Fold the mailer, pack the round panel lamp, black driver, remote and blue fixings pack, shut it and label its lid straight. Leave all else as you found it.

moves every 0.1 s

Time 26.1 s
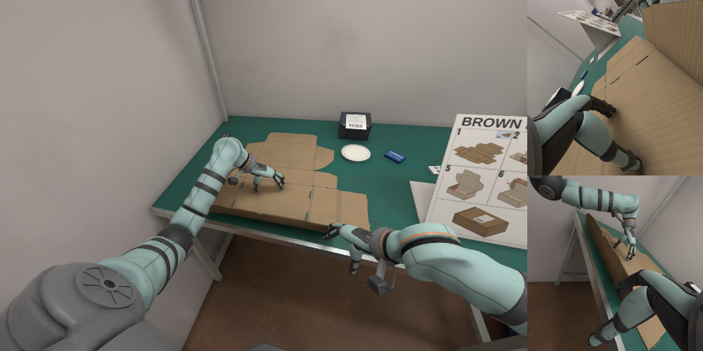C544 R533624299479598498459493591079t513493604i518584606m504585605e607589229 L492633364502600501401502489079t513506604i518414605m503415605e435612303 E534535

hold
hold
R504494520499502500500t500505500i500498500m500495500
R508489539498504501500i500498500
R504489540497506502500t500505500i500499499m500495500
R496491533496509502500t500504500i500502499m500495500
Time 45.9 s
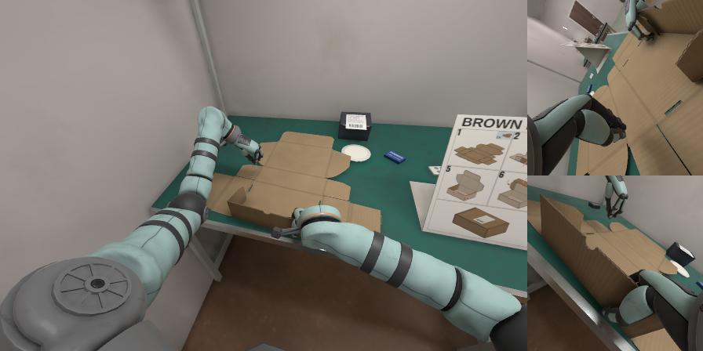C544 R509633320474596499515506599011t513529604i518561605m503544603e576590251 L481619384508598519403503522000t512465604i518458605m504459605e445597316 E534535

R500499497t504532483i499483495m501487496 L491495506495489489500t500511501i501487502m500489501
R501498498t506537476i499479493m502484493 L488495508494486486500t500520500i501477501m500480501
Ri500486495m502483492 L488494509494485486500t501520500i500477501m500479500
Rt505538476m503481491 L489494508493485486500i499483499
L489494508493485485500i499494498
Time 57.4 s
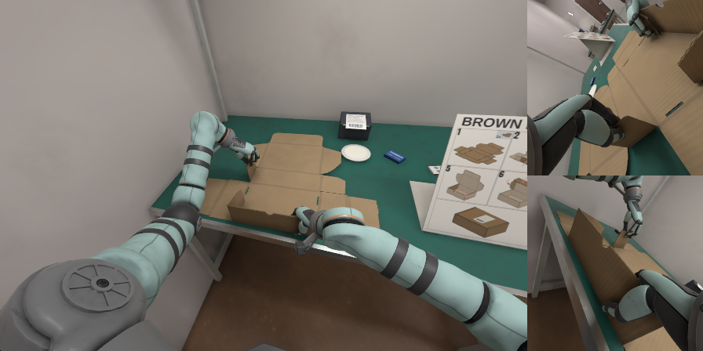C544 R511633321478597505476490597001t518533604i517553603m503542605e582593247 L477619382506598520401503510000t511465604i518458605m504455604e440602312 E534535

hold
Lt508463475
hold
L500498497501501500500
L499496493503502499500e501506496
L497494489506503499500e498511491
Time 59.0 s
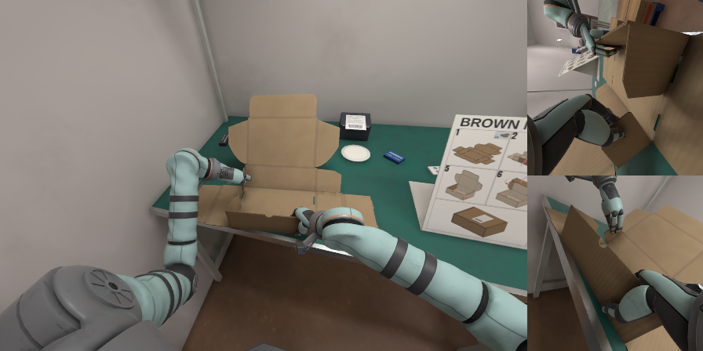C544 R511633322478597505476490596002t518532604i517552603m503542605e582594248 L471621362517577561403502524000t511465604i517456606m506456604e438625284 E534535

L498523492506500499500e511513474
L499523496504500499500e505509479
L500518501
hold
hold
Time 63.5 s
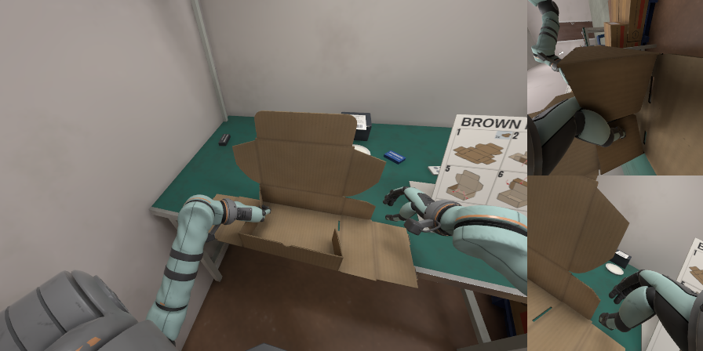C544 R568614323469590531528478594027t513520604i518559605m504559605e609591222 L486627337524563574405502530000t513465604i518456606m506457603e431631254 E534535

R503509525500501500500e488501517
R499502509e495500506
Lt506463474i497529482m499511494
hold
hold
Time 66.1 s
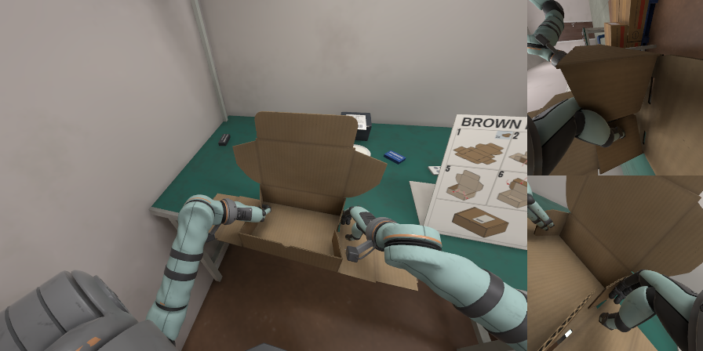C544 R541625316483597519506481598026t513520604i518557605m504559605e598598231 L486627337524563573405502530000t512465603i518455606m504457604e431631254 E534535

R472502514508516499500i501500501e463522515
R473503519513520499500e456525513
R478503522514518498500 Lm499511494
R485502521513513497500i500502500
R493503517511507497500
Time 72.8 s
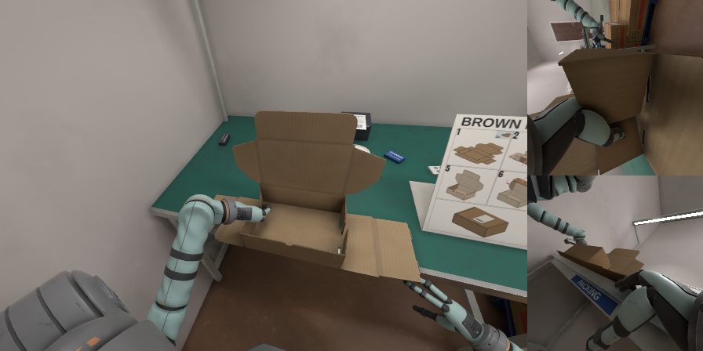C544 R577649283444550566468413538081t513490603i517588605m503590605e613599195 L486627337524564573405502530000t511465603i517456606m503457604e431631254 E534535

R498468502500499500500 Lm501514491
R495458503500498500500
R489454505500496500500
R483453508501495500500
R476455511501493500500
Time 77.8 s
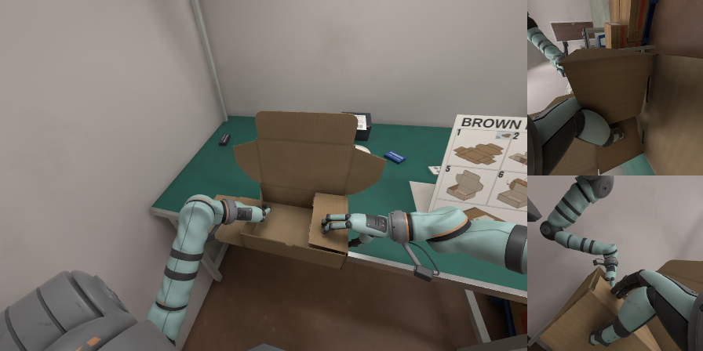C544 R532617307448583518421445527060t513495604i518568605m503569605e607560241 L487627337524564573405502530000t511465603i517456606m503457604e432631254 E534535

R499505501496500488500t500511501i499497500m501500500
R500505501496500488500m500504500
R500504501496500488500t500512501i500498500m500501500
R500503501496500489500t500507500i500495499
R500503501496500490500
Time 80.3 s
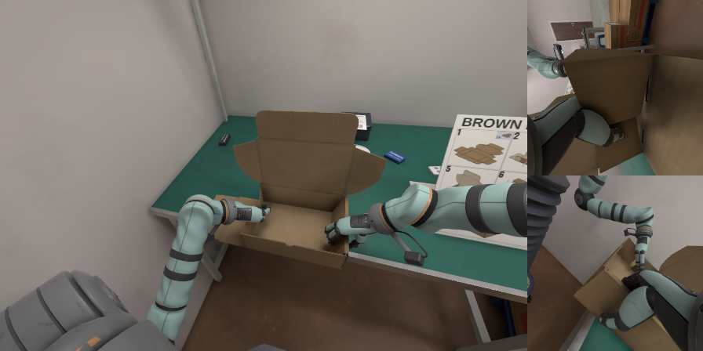C544 R538628307492600503405491531029t513519605i518561605m503561605e590537253 L486627336524564573404502529000t510465603i517456606m503457604e431631254 E534535

Ri500498500m500498500
hold
Ri500498500m500497500
hold
R501498499i500498500 L502501500
Ri500498499m500497499 L503503501500501500500e496499505
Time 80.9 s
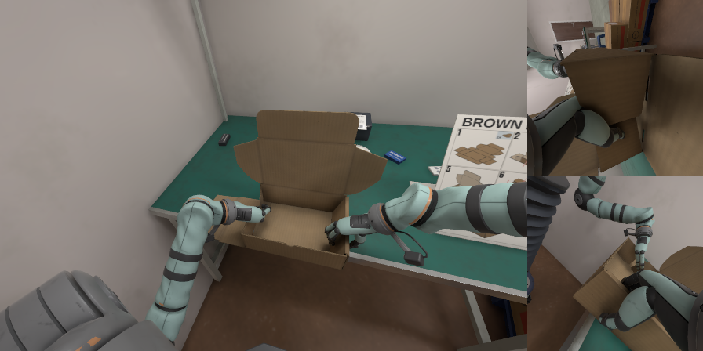C544 R538627307492600503405491531028t513519605i518560606m503560606e590537253 L486627336524563573404502530000t510465603i517456606m503457604e432631253 E534535

L503504502499502500500e494498506
Le497499504
Ri500498500
hold
Rm500497499
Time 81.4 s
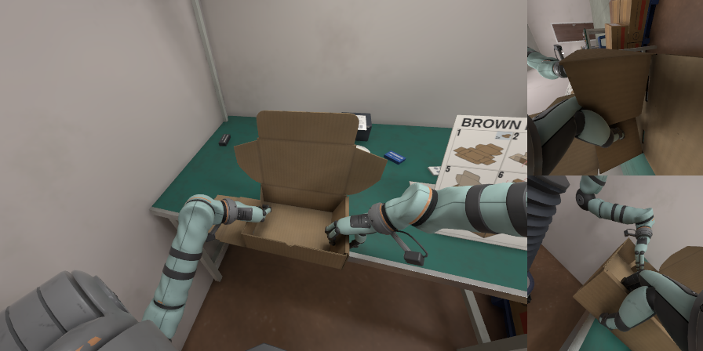C544 R538627307492600503405491531027t513519605i518559605m503559606e590537254 L487627337525564573405503531000t510465603i517456606m503457604e430631255 E534535

R501500500500500499500t500505500i499500500m500498499
R500501500499500498500t500506500i500501500m500499500
R500501500499500497500
Rt500505500
R501499499t500504498i500496499m500498499
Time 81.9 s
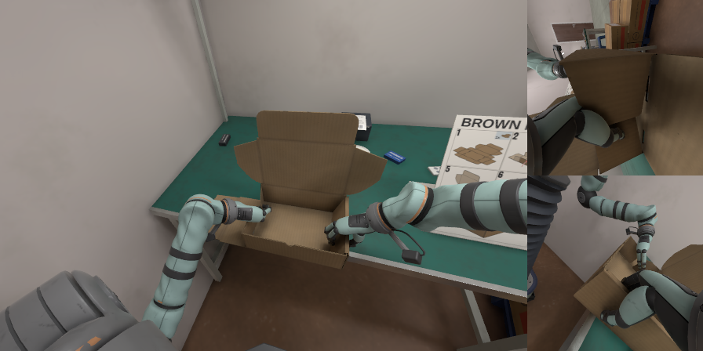C544 R538628307495600502405494531023t513524605i518560605m503560606e588536255 L487627337525564573405503531000t510465603i517456606m503457604e430631255 E534535

R501500499t502520492i499485496m500492497
Rt504533483i499476491m500486494 L501504502500501500500
R500499500t505537479i499473489m501484494
hold
hold
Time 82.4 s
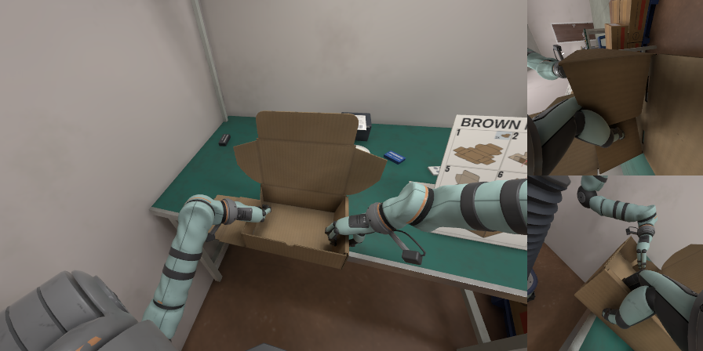C544 R538628307495600502405494531013t513528603i518553604m504555604e588536255 L487627337525564573405503531000t510465603i517456606m503457604e429631255 E534535

R499499500t505536479i499479491
Rt505533480i499483492m500492497 L501503502
hold
hold
Ri500482491m500491496
R498499501501500503500
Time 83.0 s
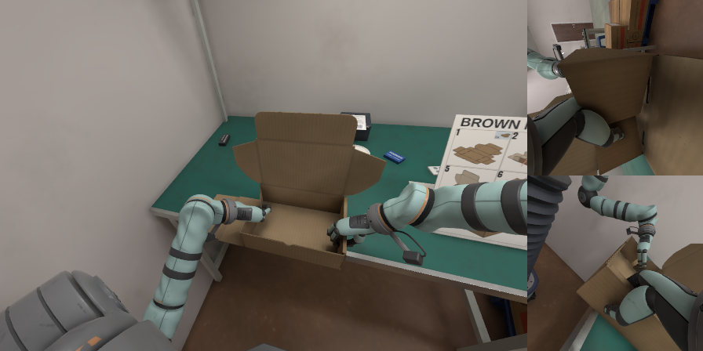C544 R538628307495600502405495531003t514533603i517549603m504550603e587536255 L486627337525564573405502530000t510465603i517456606m503457604e429631255 E534535

R499499500503500511500
R500499500505500517500
R501499500506500518500
R501499500505500513500
R498499501500500500500
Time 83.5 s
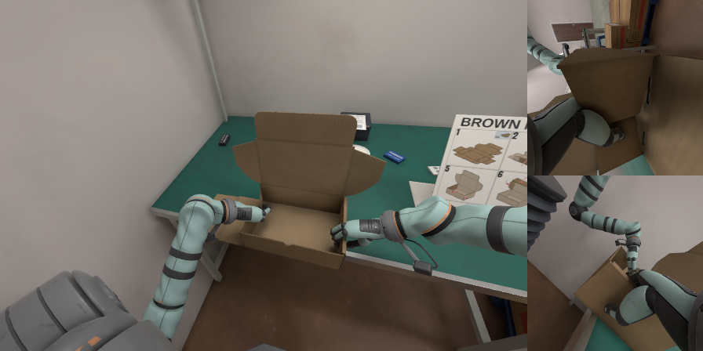C544 R538628307472596509409470529004t514534602i517549604m504550604e600549248 L486627337525564573405502530000t510465603i517456606m503457604e429631255 E534535

R496498502496500488500t504531480m500490494
R494498502495500483500
R495498502495500484500
hold
hold
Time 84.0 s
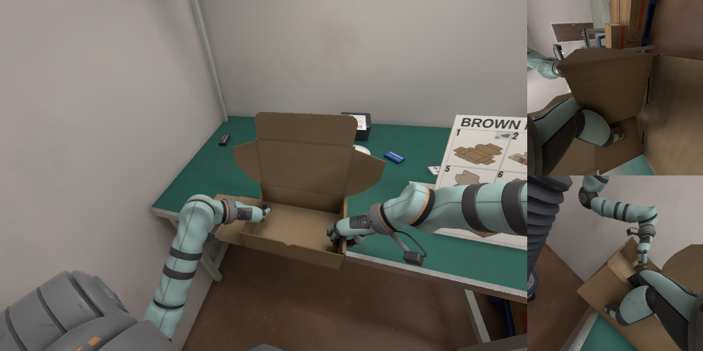C544 R538628307495600502405494530003t514534602i517549603m505550603e588536255 L487628337525564573405503530000t510465603i517456606m503457604e430631255 E534535

hold
R497499501498500495500 L502501501t500476488i500518491m501509494
R496499502497500490500 L501499501t500496499i500503499m500502499
R496499502497501488500 L500497501t500501500i500499500m500499500
R496500501497501488500 L501496501t500501500i500499500m500499500
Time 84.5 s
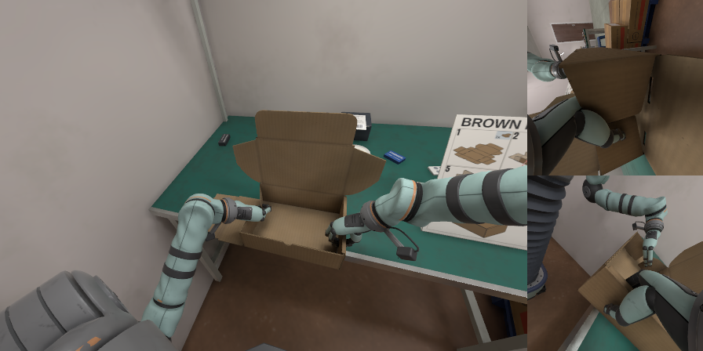C544 R538628307506600498405506531003t514533602i517549603m505550602e580531257 L487627337525564573405502531000t511467604i516454606m503456604e429630255 E534535

R496500500496500488500 L501494500t500501499i500499499m500498499
R497500500497500488500 L500491499t500502499i500498499m500498499
R499500500498500492500t503532480i500483493 L500483499t500507499i500491499m500492500
L500475499t501514500i501486499m500487501
L501469499t502516501i501484500m500483502e494495523
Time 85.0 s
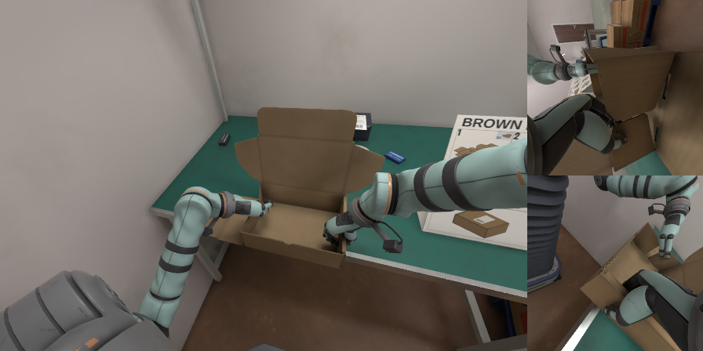C544 R538628307521598494407522530004t512532603i514548603m504549602e568526260 L487620337526564573405503531016t511475603i516446605m503448604e426629261 E534535

L499469499499499499500t502517501i501484500m500481501
Rt505533479i503483491m500490495 L486481497492495493500t501517501i501484501m500481501
L472495495485492487500t500518500i500483500m500482500
L465502493483490485500t500518499i500483500m500482500e484497477
Ri500484493 L464503493482489484500t500514498m500486499e487498475
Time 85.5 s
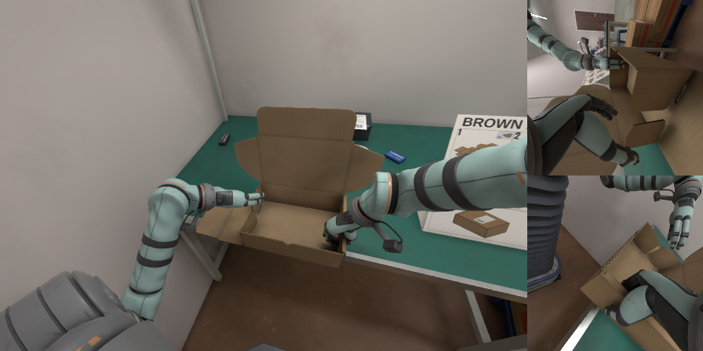C544 R538628307521598494407522530004t512532603i517548602m504549602e568526259 L477613335529572563404522519071t512502605i518418606m503419606e418626260 E534535

L465503493482489484500i500492499m500492500e486496477
Ri498486494 L465503493482490485500e486495478
Ri494487494 L465503493482490485500
L465504493482490484500
L464506491483490483500
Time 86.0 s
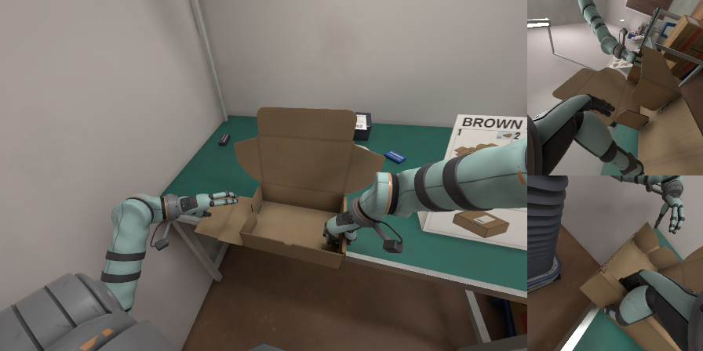C544 R538628307521598494407522530004t514532603i521548603m504549602e568526259 L457615331542580543415552487081t512510603i518411604m503410606e410623247 E534535

Ri496485493 L463509488485490483500
L463515483489490482500e507500467
L463521477494491480500e517503465
L468527472501493481500e524504465
L473532470507494483500e527505472
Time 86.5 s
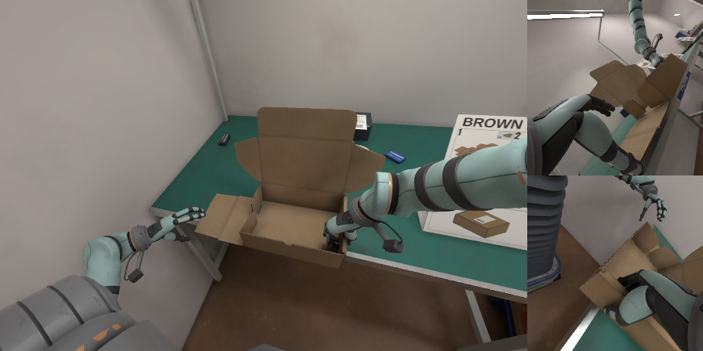C544 R538628307521598494407522531004t514532603i524548603m505549602e568526259 L438625320563567539443574465081t512510603i518411604m503411606e415622228 E534535

L479538473508495486500
L485544479507497489500
L492547488505499494500
L498545495502500498500
L501528499500500500500
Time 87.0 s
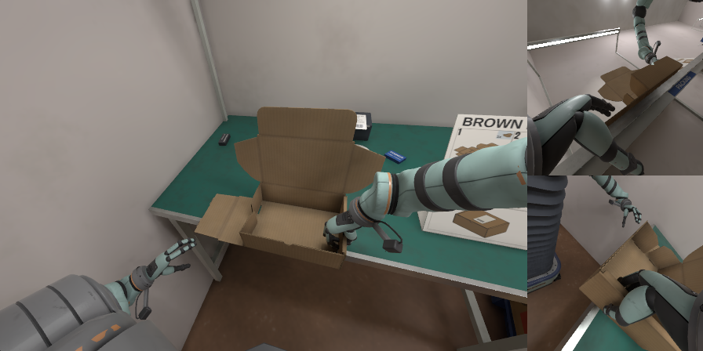C544 R538628307521598494407522531004t514532603i524547603m505549602e568526259 L431648312571549550460587471081t512510603i518411604m503411606e423625227 E534535

L501509499
Rt504534479i493485493
hold
hold
hold
hold
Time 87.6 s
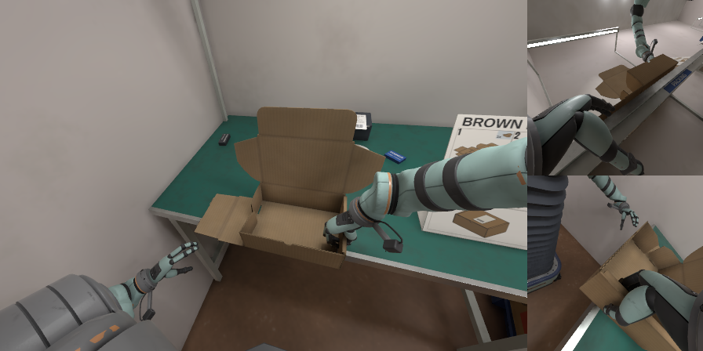C544 R538628307521598494407522530004t514532603i521548603m504549602e568526260 L431651312571550550459587471081t512510603i518411604m503411606e423625227 E534535

Ri496484492m500489494
hold
hold
hold
R500499500i501485493
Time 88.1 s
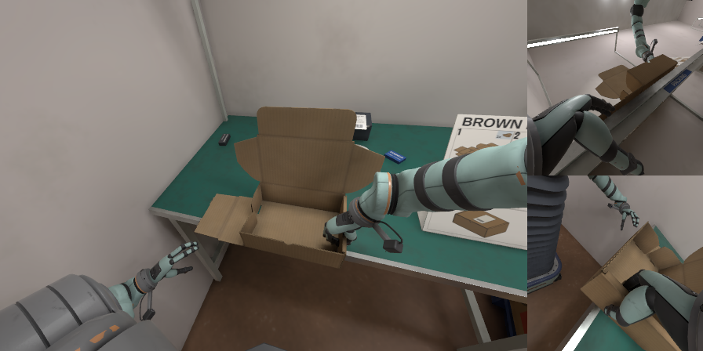C544 R538628307521598494407522530004t512532603i515548603m505549602e568526260 L431651312571550550459587471081t512510603i518411604m503411606e424625228 E534535

hold
hold
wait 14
Ri502485494m499488493
hold
hold
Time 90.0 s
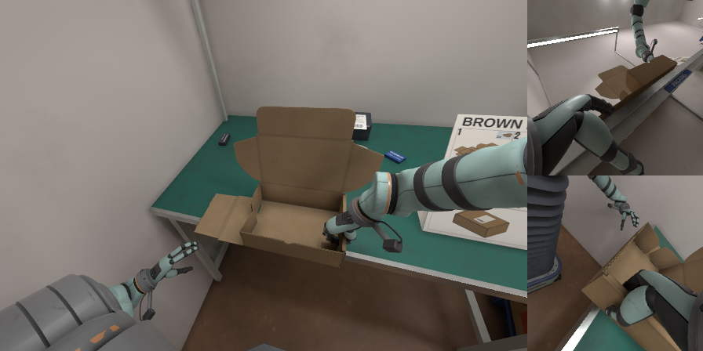C544 R537628307521598494407522530004t510532603i514548603m501550602e568526260 L431651312571550550459587471081t512510603i518411604m503411606e423625227 E534535

hold
hold
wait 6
L504502512
L507505525500499500500
L508502530
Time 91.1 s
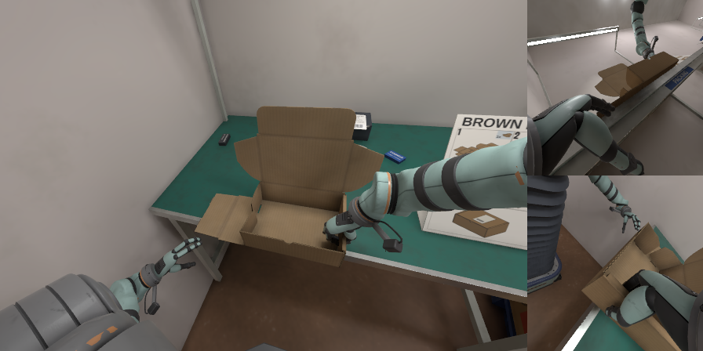C544 R537628307521598494407522530004t510532603i514548603m500550602e568526260 L432652318571550550460587471081t512510603i518411604m503411606e424627232 E534535

L508497528
L505488516
L502479504
L502468499500501500500
L504458499501503500500e495497494
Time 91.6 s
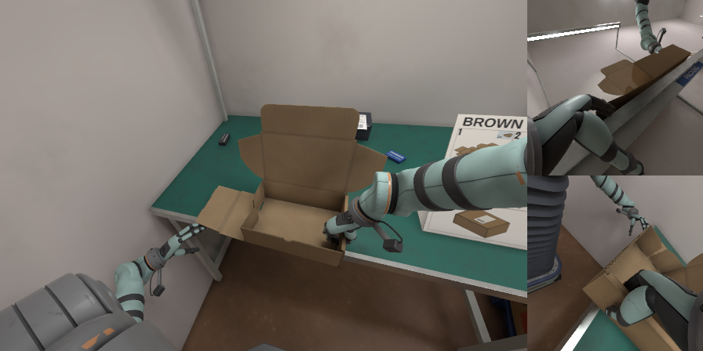C544 R537628307521598494407522530004t510532603i514549603m500549601e568526259 L435644325571550549459586470081t512510603i518411604m503411606e423627235 E534535

L510453498501506500500
L517452497500509500500
L525454496500512499500
L531458495501515499500
L537465495501518499500
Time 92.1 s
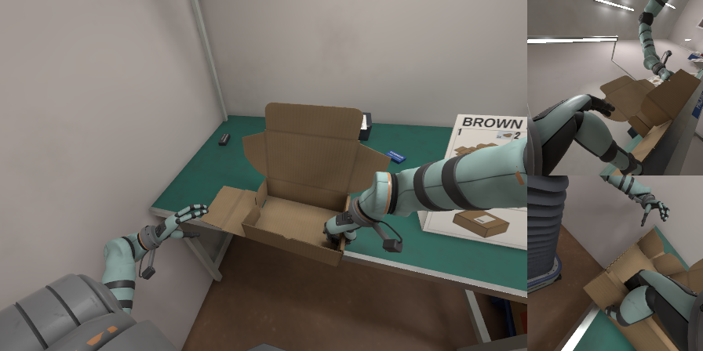C544 R537628307521598494407522530004t511532603i514549603m500549601e568526260 L446620324578551536454586479081t512510603i518411604m503411606e416625236 E534535

L542472495500521499500
L547480495500523499500
L550489495500523499500
Rt506533480i503484493m504488493 L549498495500523501500e507503538
L545504496501523504500
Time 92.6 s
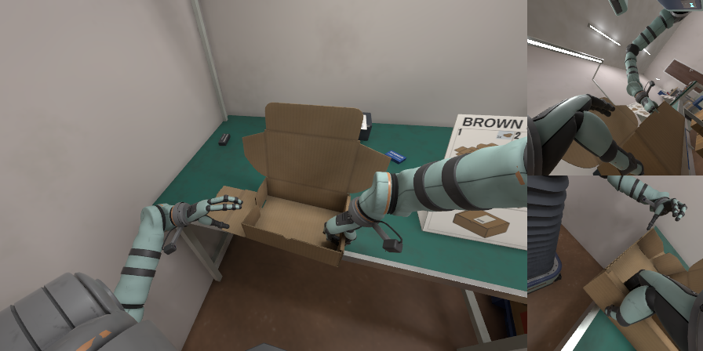C544 R537628307521598494407522530004t511533603i515549603m502549601e568526259 L472612321586551500449586499081t512510603i518411604m503411606e414625253 E534535

L533502502501520508500
L520498507502516511500
L509497505502509508500
hold
hold
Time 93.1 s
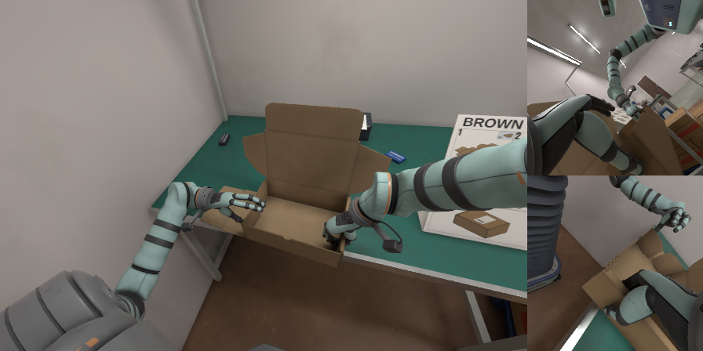C544 R537628307521598494407522530004t513532603i517549604m506549601e568526259 L481613322577561482440579514081t512510603i518411604m503411606e413621269 E534535

hold
hold
hold
Rt503533479i500485493
hold
hold
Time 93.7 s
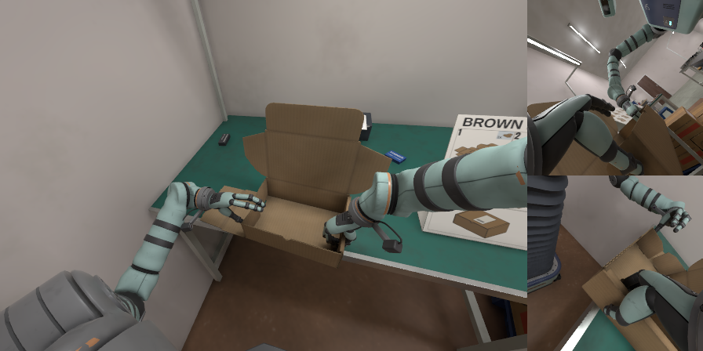C544 R537628307521598494407522530004t513532603i520549604m506549601e568526259 L481613322577561482440579514081t512510603i518411604m503411606e413621269 E534535

Ri497486494
hold
hold
hold
Ri500485493m499487492
hold
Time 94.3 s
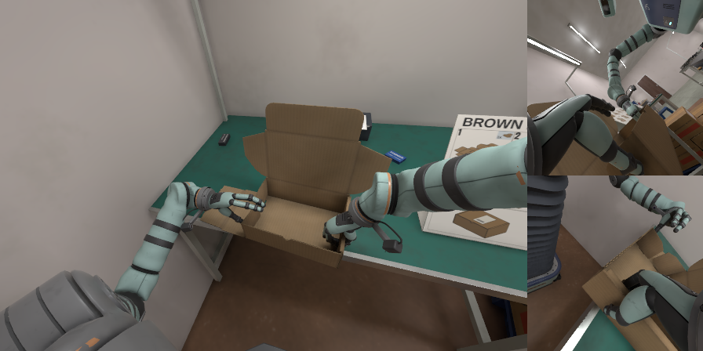C544 R537628307521598494407522530004t513532603i518549603m507549601e568526259 L481613322577561482440579514081t512510603i518411604m503411606e413621269 E534535

hold
hold
Rt503533479i499486494
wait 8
Rt504533479i498487495m496486492
hold
L487496501500498500500
L468494503500494500500
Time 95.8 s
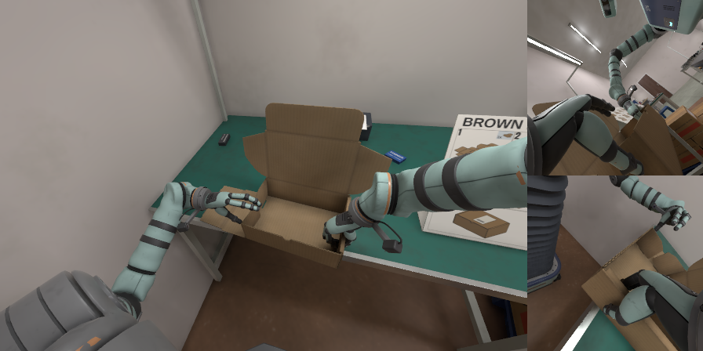C544 R537628307521598494407522530004t514532603i520549604m508549601e568526259 L477613323577561484440579512081t512510603i518411604m503411606e411621268 E534535

R500500498500498499500 L457498497501487499500
R500500498500497499500 L455506487501480497500
R500499498500496500500 L456512480501476497500e504508437
R501500498500495500500 L457513479500475497500
R501500499500495500500t504533479i497486494m496485491 L457513480500475497500
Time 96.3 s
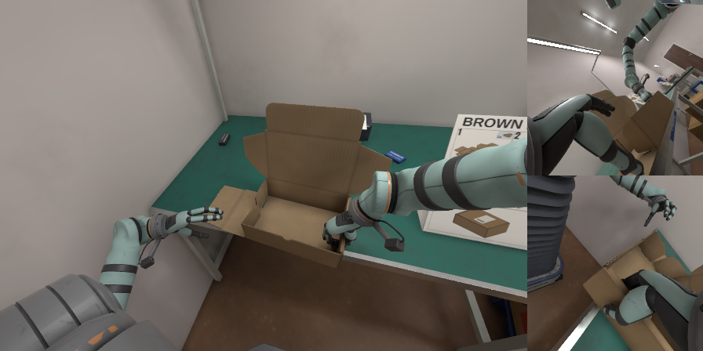C544 R537628307521598495405522524004t515532603i519549604m508549601e568527259 L452617316580558517444582489081t512510603i518411604m503411606e409621241 E534535

R501500499500495499500 L457514480501475497500
R501500499500496499500 L458515480501475497500
R501500500500496499500i500484493m499487492 L459517481500475497500
R501500500500497500500 L467526486500480498500
Rt504533479m501489494 L477537491500486498500
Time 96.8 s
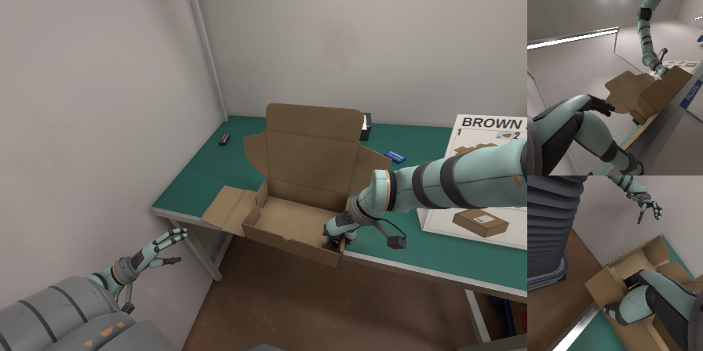C544 R537628307521598496404522518003t515532603i518549604m501546600e569528260 L431629309568554550457584468081t512510603i518411604m503411606e421621218 E534535

Rt503533479m503493497 L488544497500492499500e510504500
Rm502492496 L497547501e503505509
Rt501533479i498485493m501490494 L501547503
L502546503
L502532502
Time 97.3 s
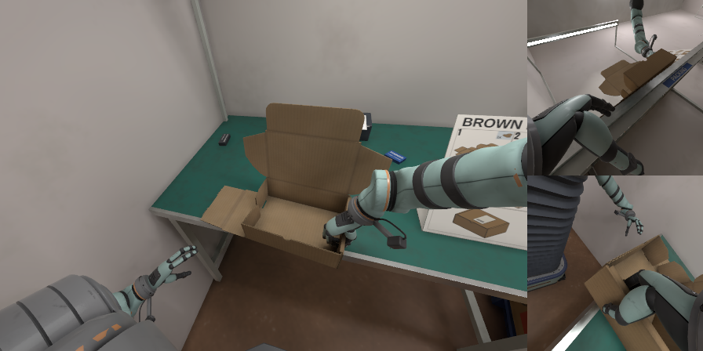C544 R537628307521598496404522518004t516532603i517549604m505548601e569528260 L430655310567552553460585467081t512510603i518411604m503411606e424624224 E534535

L501512500
hold
hold
R501499499500500499500
hold
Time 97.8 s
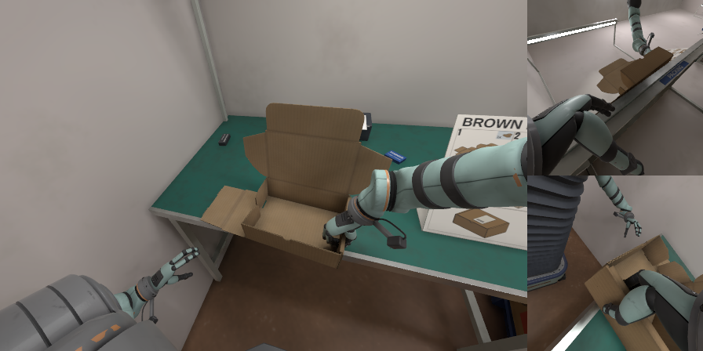C544 R538628307522598496404522518004t516533603i517549604m505548601e569528260 L430657310566553553459585466081t512510603i518411604m503411606e425625225 E534535

hold
hold
Rt500533479i500484493m499488493
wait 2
Ri497487494
hold
